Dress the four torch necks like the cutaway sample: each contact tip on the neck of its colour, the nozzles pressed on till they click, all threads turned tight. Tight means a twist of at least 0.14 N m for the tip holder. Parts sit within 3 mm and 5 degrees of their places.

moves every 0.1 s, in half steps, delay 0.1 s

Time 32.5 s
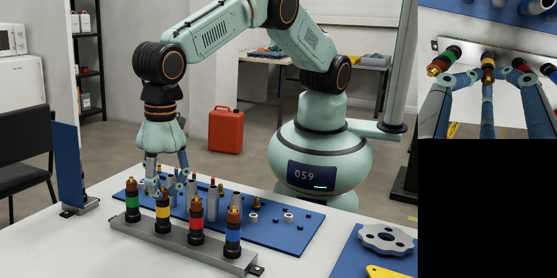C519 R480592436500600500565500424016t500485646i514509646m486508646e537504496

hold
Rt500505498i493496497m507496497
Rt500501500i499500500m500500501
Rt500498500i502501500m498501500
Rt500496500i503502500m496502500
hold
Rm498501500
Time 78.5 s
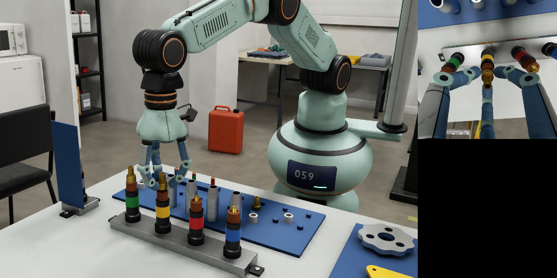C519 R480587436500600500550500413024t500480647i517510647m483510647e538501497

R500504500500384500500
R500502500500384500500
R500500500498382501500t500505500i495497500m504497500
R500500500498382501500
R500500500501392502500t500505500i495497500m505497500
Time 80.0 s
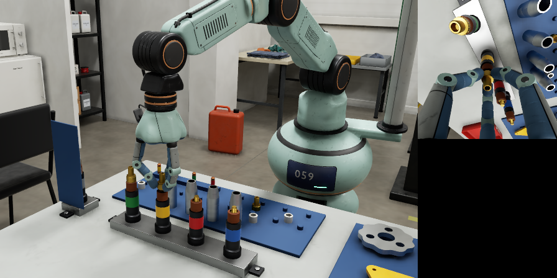C519 R480588436500600500600500500014t500485646i513507647m487508646e538502497

R500500500500616500500t500510495i485493492m513491492
R500500500500618500500
R500498500500618500500
R500498500500618500500
R500500500500618500500
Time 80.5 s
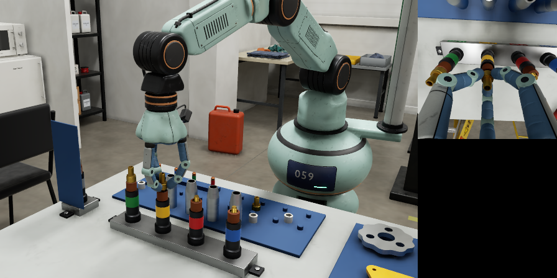C519 R480588436500600500544500410014t500485646i513507647m487508646e538501497

R500500500500618500500
R500498500500618500500
R500500500499618498500
R500500500499616498500
R500498500500618500500
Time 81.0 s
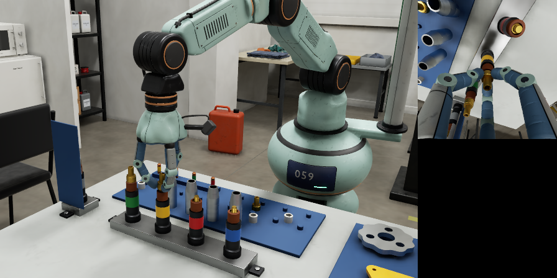C519 R481588436500600500438500422014t500485646i513507647m487508646e538502497

R500500500500618500500
R500500500500616500500m512491493
R500498500500616500500
R500500500500616500500
R500500500500618500500
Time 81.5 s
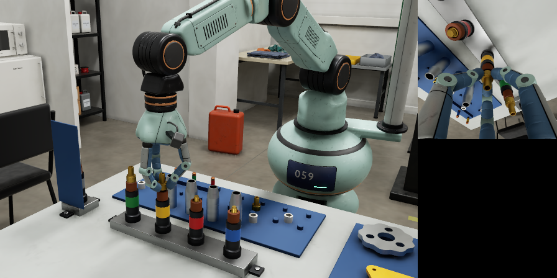C519 R480588435500600500402500521014t500485646i513507647m487507646e538502497

R500498500500618500500
R500500500500618500500
R500500500500618500500
R500498500500616500500
R500498500500618500500
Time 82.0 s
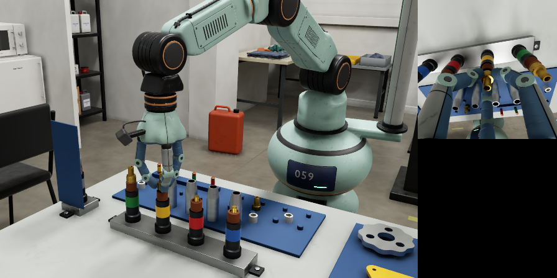C519 R480588435500600500476500597014t500485646i513508646m487507646e538502497

R500500500500608500500t500508497i489494495m509493495
R500500500500566500500t500503499i496498498m503498498
R500498500500514500500t500499500i501501500m499500500
R500500500500454500500t500497500i503502500m497501500
R500500500500406500500t500497500m497501500
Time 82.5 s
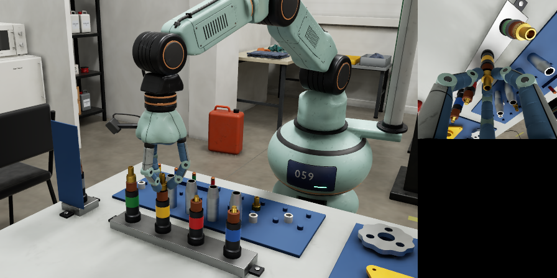C519 R480588436500600500546500589016t500484647i514508647m486508647e538502497

R500500500500386500500
R500500500500382500500i502501500m499501500
R500500500500382500500t500499500m500501500
R500500500500384500500m500501500
R500500500500384500500t500499500i501500500
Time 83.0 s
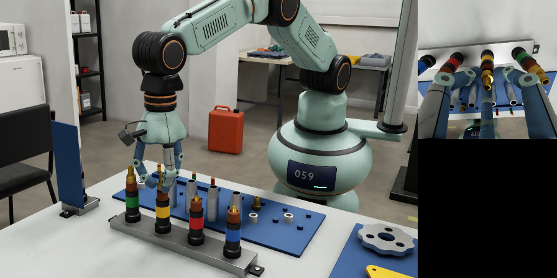C519 R480588435500600500449500586022t500481647i516510647m483509647e538502497

R501500502500382500500
R501500502500382500500
R500500500500382500500
R499500498500384500500
R500500500500382500500
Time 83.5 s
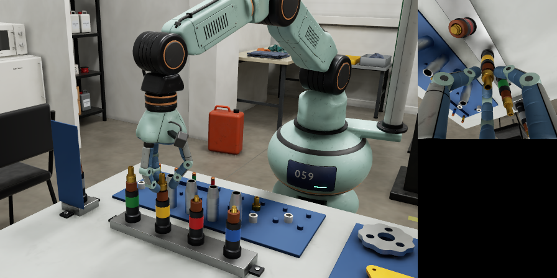C519 R481588436500600500400500492024t500480647i517510647m483510647e538502497

R500500500500382500500
R500500500500384500500
R500500500500384500500
R500500500500382500500
R500500500500384500500
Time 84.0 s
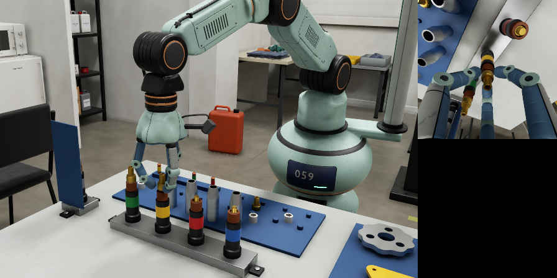C519 R480588436500600500463500407024t500480647i517510647m483510647e538502497

R500500500500384500500
R500500500500384500500
R500500500500382500500
R500500500500384500500
R500500500500384500500
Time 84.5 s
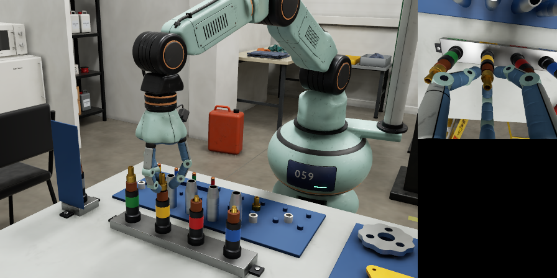C519 R480588436500600500568500426024t500480647i517510647m483510647e538502497

R500500500500384500500
R500500500500382500500t500505500i495497500m504498500
R500500500498384501500
R500500500498390501500t500505500i495497500m505498500
R500500500500432500500t500501499i499499499m501500499
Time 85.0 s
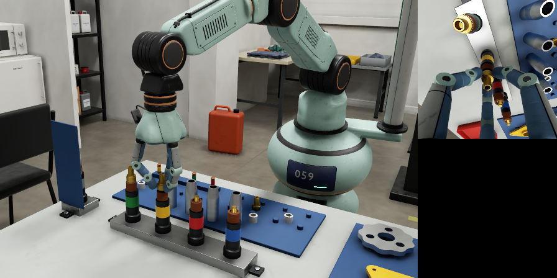C519 R480588436500600500596500527018t500483647i515509647m485509647e538502497

R500500500500478500500t500505498i494496497m506497497
R500500500500496500500t500509496i489493494m511494494
Rt500512494i486491491m514492492
Ri487492492
R500500500500508500500
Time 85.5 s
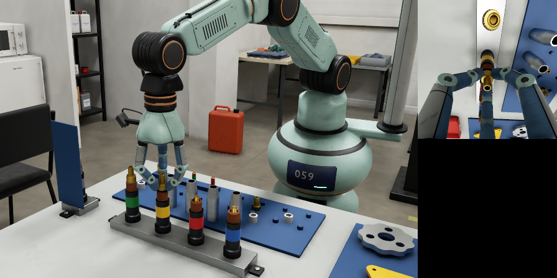C519 R480588436500600500583500555014t500485647i512508646m486507646e538502497

R500498500500550500500t500510495
R500498500500594500500
R500500500500614500500
R500498500500616500500
R500498500500618500500
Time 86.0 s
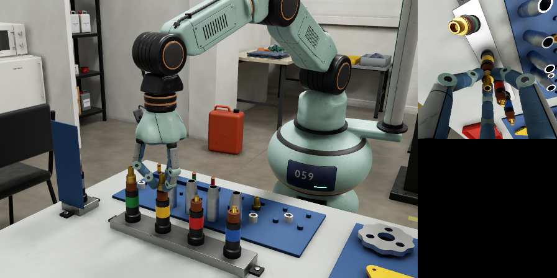C519 R480588436500600500600500500014t500486646i513507646m487508646e538502497

R500500500500618500500
R500498500500618500500
R500498500502618499500
R500500500502616499500
R500500500500618500500
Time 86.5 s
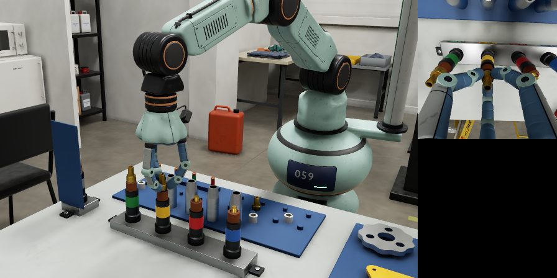C519 R480588436500600500543500410014t500486646i513507646m487508646e538502497

R500498500500618500500
R500498500500618500500m511491493
R500500500500618500500
R500498500500616500500
R500498500500618500500
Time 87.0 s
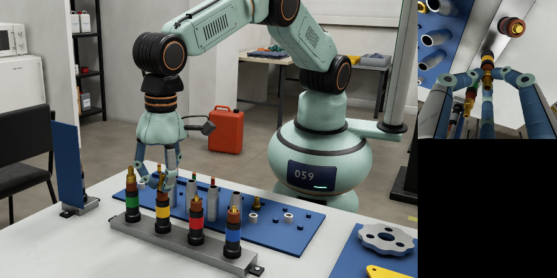C519 R481588436500600500438500421014t500485646i513507646m487508646e538502497

R500500500500618500500
R500498500500616500500
R500498500500618500500
R500500500500618500500
R500498500500618500500
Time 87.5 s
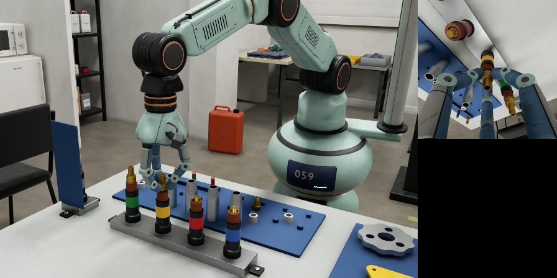C519 R480588435500600500402500521014t500485646i513507646m487507646e538502497

R500498500500616500500
R500500500500616500500
R500498500500618500500
R500498500501618502500
R500500500501616502500
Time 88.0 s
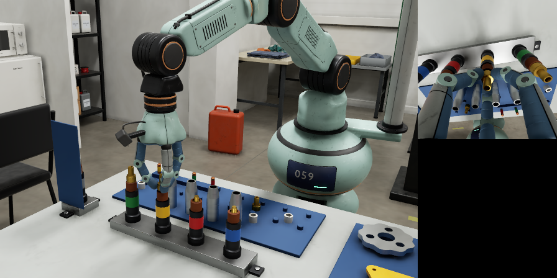C519 R480588436501600500477500597014t500485646i513507646m487507646e538502497

R500498500500608500500t500508496i490495495m509494495
R500498500500566500500t500503499i496498499m503498499
R500498500500514500500t500499500i501500500m499500500
R500498500500454500500t500497500i503501500m497501500
R500500500500406500500t500497499i503501499
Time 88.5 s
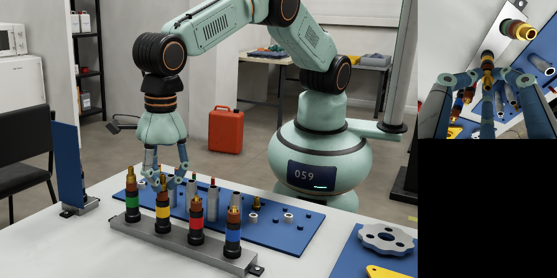C519 R480588436500600500546500589016t500484647i514508647m486508646e538502497

R500500500500386500500t500498500
R500502500500384500500i501501500
R500502500500384500500t500499500i501501500m500501500
R501500502500384500500t500499500
R501500502500384500500m499501500
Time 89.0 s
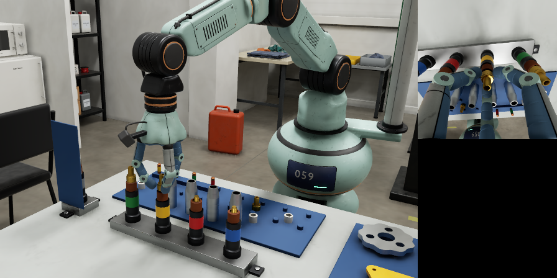C519 R480588435500600500449500586022t500481646i516509646m484509646e538502497

R500500500500382500500
R499500498500382500500
R500500500500384500500
R500500500500382500500
R500498500500384500500
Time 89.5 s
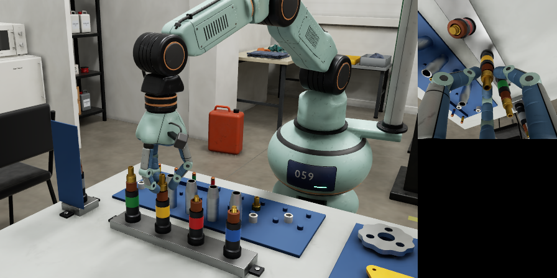C519 R480588436500600500400500492023t500481646i517510646m483510646e538502497

R500500500500384500500
R500500500500384500500
R500500500500384500500
R500500500500384500500
R500500500500382500500
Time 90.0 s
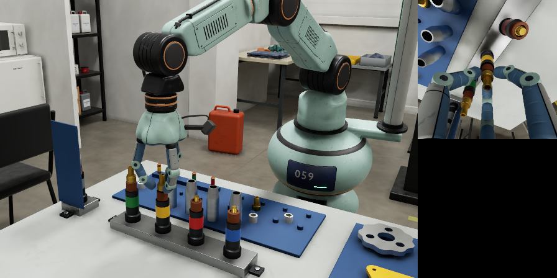C519 R480588436500600500463500407023t500481646i517510646m483510646e538501497

R500500500500382500500
R500500500501382502500
R500500500501384502500
R500500500500382500500
R500500500500384500500
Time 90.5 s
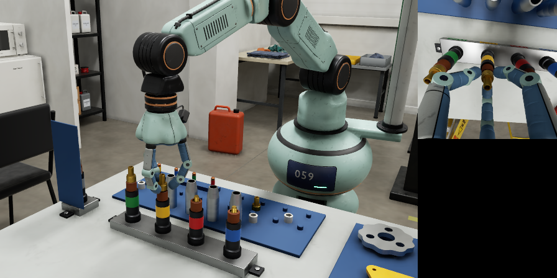C519 R480588436500600500567500426023t500481646i517510646m483510646e538502497

R500500500500382500500
R500500500500382500500t500504500i497498500m504498500
R500500500500382500500
R500500500500392500500t500505500i496498500
R500500500500432500500t500500501i496498500
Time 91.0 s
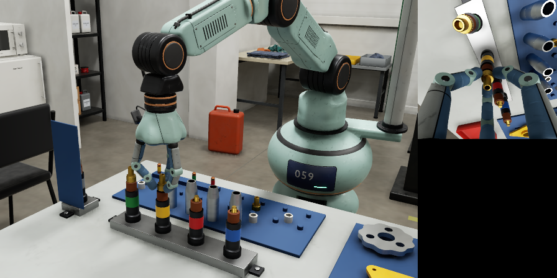C519 R480588436500600500596500528019t500483646i515509646m485509646e538502497

Rt500501500i499500500
Rt500505497i495497497m506497497
Rt500509495i491494494m511494494
R500500500500508500500t500510495i489493494m512493494
R500500500500550500500t500514493i484489490m518490490
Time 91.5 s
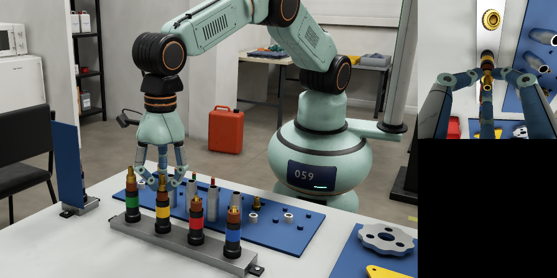C519 R480588436500600500583500555015t500485646i513508646m486508646e538502497

R500500500500594500500t500516491i481488487m520488487
R500500500500614500500t500518490i478488485m521487485
R500498500500616500500t500520489i476487483m523486483
R500498500500616500500t500521487i474486481m525484481
R500498500500616500500
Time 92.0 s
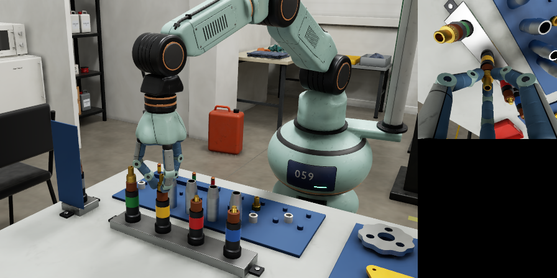C519 R480588436500600500597500477013t500486646i513507645m488508645e538502497

R500498500500618500500
R500498500500618500500t500521488
R500498500500618500500
R500498500500618500500
R500498500500616500500
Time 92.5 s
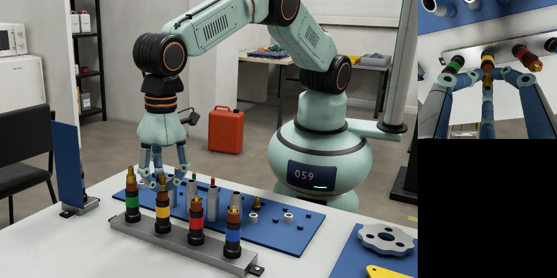C519 R480588436500600500522500402013t500486645i513507645m488508645e538502497

R500498500500616500500
R500498500500616500500
R500498500500618500500
R500498500500618500500
R500498500499616498500
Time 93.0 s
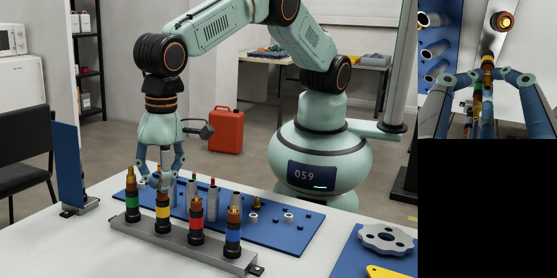C519 R481588436500600500422500438013t500486646i513507645m488508645e538502497

R500498500499618498500
R500498500500618500500
R500498500500618500500
R500498500500618500500
R500498500500618500500
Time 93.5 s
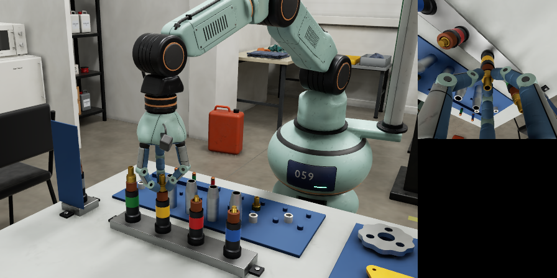C519 R481588436500600500409500542013t500486646i513507645m488508645e538502497

R500498500500616500500
R500498500500618500500
R500498500500618500500
R500498500500618500500
R500498500500608500500t500516492i479489487m519487487
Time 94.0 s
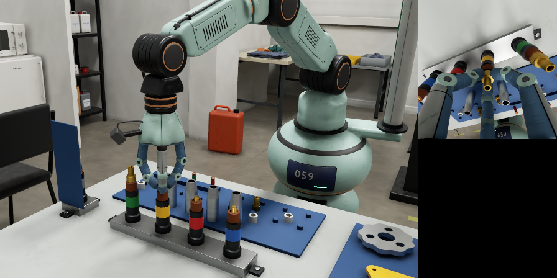C519 R481589435500600500499500600013t500486646i513507645m488508645e538502497

R500498500500568500500t500506497i493496496m507495496
R500498500500516500500t500499500i501500500m499500500
R500498500500454500500t500497500i503501500m498502500
R500500500501408502500i502501500
R500500500501388502500
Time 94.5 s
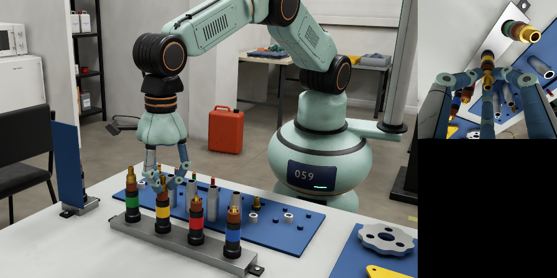C519 R480588435500600499535500594017t500484646i515508646m485508646e538502497

R500500500500386500500
R500500500500386500500
R498500501500386500500
R500500500500388500500
R500502500500388500500
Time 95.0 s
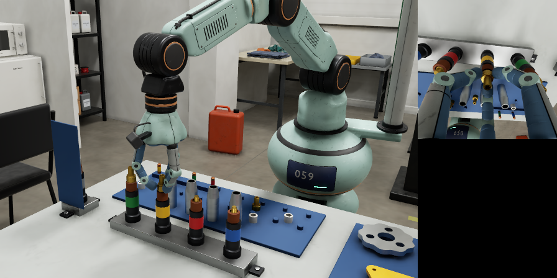C519 R480588435500600500433500575019t500483646i516509646m485510646e538502497

R500500500500386500500
R500500500500384500500
R500500500500384500500
R500500500500386500500
R500500500500386500500
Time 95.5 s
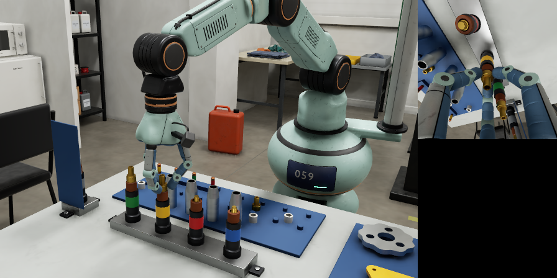C519 R480588435500600500403500476019t500482646i516509646m485510646e538502497

R500500500500388500500
R500500500500386500500
R500500500501386502500
R500500500501388502500
R500500500500386500500t500504501i497499501m502498501
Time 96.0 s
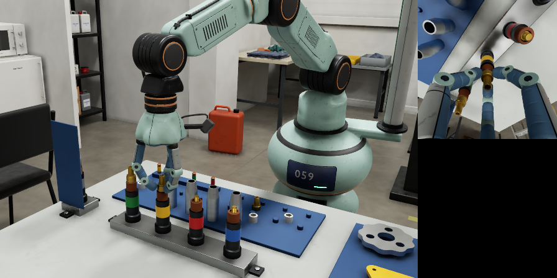C519 R480588436500600500476500403019t500482646i516509646m485510646e538502497

R500500500500386500500
R500500500500394500500t500502500i496498500m503497500
R500500500500432500500t500504497i495496497m505497497
Rt500513493i485490490m516492490
R500500500t500521488i476485482m525487482
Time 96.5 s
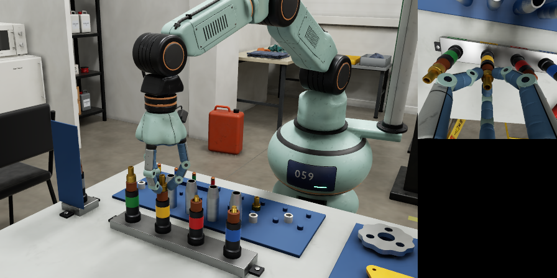C519 R480588436500600500563500423016t500484647i514508647m486507647e538502497

R500498500500500500500t500523487i474484480m527486480
R500498500
R500498500500508500500
R500498500500542500500
R500498500500578500500
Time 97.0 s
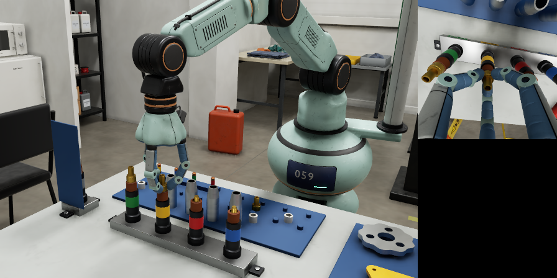C519 R480589436500600500563500422013t500486646i512508646m488507645e538502497

R500498500500594500500
R502498499500596500500
R502498499500598500500
R500498500500600500500
R500498500500598500500
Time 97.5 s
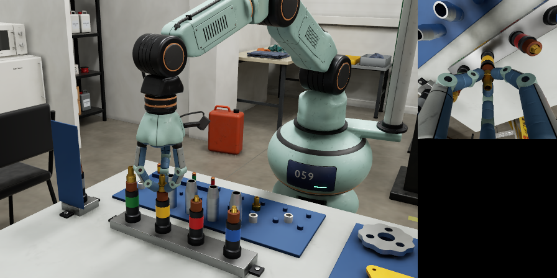C519 R480589436500600500483500401013t500486646i513507646m488508645e538502497

R500498500500598500500
R500498500500596500500
R500498500500598500500
R500498500500598500500
R499498498500598500500
